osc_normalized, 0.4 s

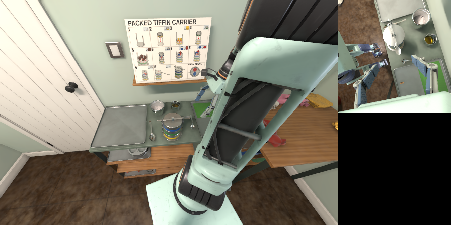R 332 -190 267, 10 33 -94, 97 -25 1, 110. Base. Head -20 48. Camera -7 108 688, 63 -23 -74, -34 -94 0

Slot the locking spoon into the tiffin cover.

[-0.016, -0.015, 0.019, 0.001, 0.005, -0.004, -0.59, 0.000, 0.000, 0.000, 0.000, 0.000]
